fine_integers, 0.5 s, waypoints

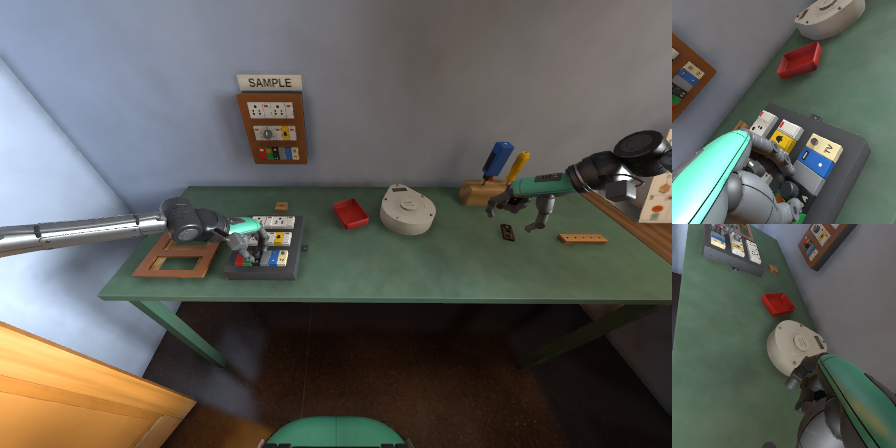R 524 -416 168, -2 -1 -100, 64 77 -3, 43, tips 15 7 119, 15 86 119, 6 44 74, -10 40 66, -22 39 59. L 507 213 70, -2 -1 -100, -89 46 1, 23, tips 15 -28 125, 24 -66 126, 6 -66 125, -10 -40 66, -21 -39 60. Base. Head 0 38. Camera 133 0 537, 72 0 -70, 0 -100 0
52413,-41568,16789,-10550,-29385,313,4262,1538,731,11881,1475,8634,11948,595,4351,7414,-1008,4021,6585,-2153,3893,5925,50732,21257,7031,16278,-26669,-28,2324,1508,-2761,12451,2405,-6613,12565,598,-6558,12544,-977,-4043,6571,-2103,-3940,5965,0,0,0,9,6615

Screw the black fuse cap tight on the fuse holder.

52433,-41570,16776,-10551,-29385,313,4228,1533,730,11877,1465,8612,11931,596,4365,7389,-1015,4018,6596,-2155,3913,5904,50851,21324,7043,26414,-16838,38,2297,1506,-2800,12450,2404,-6618,12563,596,-6521,12550,-983,-4064,6573,-2143,-3960,5951,9,9,1,2,6608
